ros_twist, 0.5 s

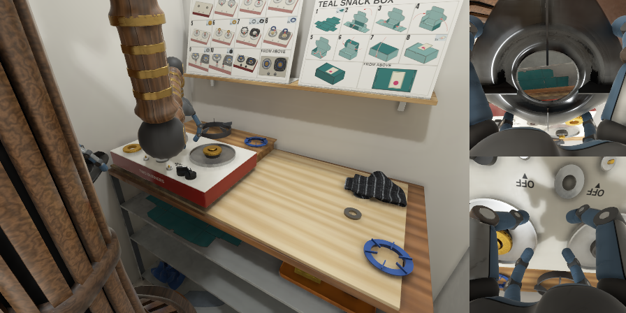R 503 -137 962, 0 0 -100, 92 40 0, 93, tips 0 -57 178, 56 0 179, 0 56 179, -56 0 179. L 220 166 944, 14 -10 -98, -17 98 -12, 195, tips 0 126 167, 127 0 167, 0 -127 167, -127 0 167. Base. Camera -374 -473 1362, 88 11 -47, 12 -99 -1

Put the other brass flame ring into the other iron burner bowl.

right_twist: {linear: {x: 0.017, y: 0.242, z: -0.017}, angular: {x: 0.01, y: 0.00, z: -0.46}}
right_gripper: {position: 0.094}
right_thumb: {thumb_x: 0.000, thumb_y: 0.000, thumb_z: 0.000}
right_index: {index_x: 0.000, index_y: 0.000, index_z: 0.000}
right_middle: {middle_x: 0.000, middle_y: 0.000, middle_z: 0.000}
right_ring: {ring_x: 0.000, ring_y: 0.000, ring_z: 0.000}
left_twist: {linear: {x: 0.000, y: 0.001, z: 0.000}, angular: {x: 0.00, y: 0.00, z: 0.00}}
left_gripper: {position: 0.195}
left_thumb: {thumb_x: 0.000, thumb_y: 0.000, thumb_z: 0.000}
left_index: {index_x: 0.000, index_y: 0.000, index_z: 0.000}
left_middle: {middle_x: 0.000, middle_y: 0.000, middle_z: 0.000}
left_ring: {ring_x: 0.000, ring_y: 0.000, ring_z: 0.000}
cmd_vel: {linear: {x: 0.000, y: 0.000}, angular: {z: 0.000}}
